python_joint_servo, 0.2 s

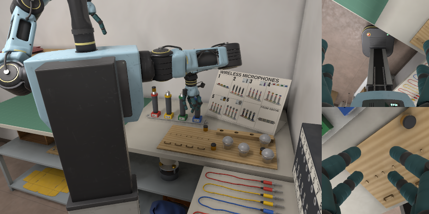R joints 94 82 -114 103 -96 70 -3, 413 -435 914, 1 -2 -100, -91 -42 0, 34, tips 18 -25 131, 19 25 131, -19 25 131, -19 -25 131. L joints 144 -1 -128 49 -28 104 -52, 482 38 1338, 0 0 -100, 0 -100 0, 112, tips 19 66 131, 19 -66 131, -19 -66 131, -19 66 131. Torso joints 762. Base. Camera -713 -133 1441, 91 -11 -40, -14 -99 -6
right.servo_j([1.637, 1.436, -1.997, 1.792, -1.671, 1.215, -0.057])
right.gripper.move(0.034)
right.move_thumb(0.018, -0.025, 0.131)
right.move_index(0.019, 0.025, 0.131)
right.move_middle(-0.019, 0.025, 0.131)
right.move_ring(-0.019, -0.025, 0.131)
left.servo_j([2.512, -0.017, -2.241, 0.855, -0.486, 1.820, -0.899])
left.gripper.move(0.112)
left.move_thumb(0.019, 0.066, 0.131)
left.move_index(0.019, -0.066, 0.131)
left.move_middle(-0.019, -0.066, 0.131)
left.move_ring(-0.019, 0.066, 0.131)
torso.move(0.762)
base.move(0.000, 0.000, 0.000)

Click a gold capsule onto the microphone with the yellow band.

right.servo_j([1.569, 1.525, -2.033, 1.768, -1.669, 1.119, -0.116])
right.gripper.move(0.033)
right.move_middle(-0.019, 0.024, 0.130)
right.move_ring(-0.019, -0.024, 0.131)
left.servo_j([2.511, -0.018, -2.241, 0.854, -0.486, 1.820, -0.900])
